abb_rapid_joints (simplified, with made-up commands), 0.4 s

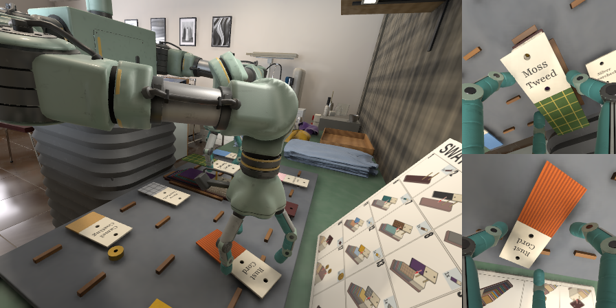R joints 80 26 -87 68 -130 103 116, 609 -184 49, 0 0 -100, 29 96 0, 92, tips 0 -55 147, 47 27 147, -47 27 147. L joints 84 18 -88 108 -132 113 -37, 431 25 102, -1 0 -100, 0 -100 0, 75, tips 0 48 147, 37 -22 146, -39 -22 147. Torso joints 346. Base. Camera 693 -482 330, -39 86 -34, 90 44 8
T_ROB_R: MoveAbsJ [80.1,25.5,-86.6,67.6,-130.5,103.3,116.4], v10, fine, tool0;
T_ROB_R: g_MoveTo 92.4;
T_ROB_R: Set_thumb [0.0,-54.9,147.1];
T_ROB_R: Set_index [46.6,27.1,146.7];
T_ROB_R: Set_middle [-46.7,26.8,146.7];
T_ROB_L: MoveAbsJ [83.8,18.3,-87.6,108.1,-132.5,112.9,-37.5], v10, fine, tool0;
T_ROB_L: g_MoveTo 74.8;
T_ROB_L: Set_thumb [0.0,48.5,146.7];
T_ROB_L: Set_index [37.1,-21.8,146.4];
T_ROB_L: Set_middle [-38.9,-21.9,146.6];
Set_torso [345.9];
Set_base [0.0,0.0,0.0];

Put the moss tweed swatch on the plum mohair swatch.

T_ROB_R: g_MoveTo 92.7;
T_ROB_R: Set_thumb [0.0,-54.8,147.1];
T_ROB_R: Set_index [46.9,27.8,146.5];
T_ROB_R: Set_middle [-46.9,27.5,146.7];
T_ROB_L: MoveAbsJ [83.3,18.3,-87.7,108.3,-133.0,112.4,-37.2], v20, fine, tool0;
T_ROB_L: g_MoveTo 59.8;
T_ROB_L: Set_thumb [0.0,42.6,146.7];
T_ROB_L: Set_index [37.0,-19.4,146.3];
T_ROB_L: Set_middle [-37.9,-17.7,146.3];
Set_base [0.2,0.1,0.0];
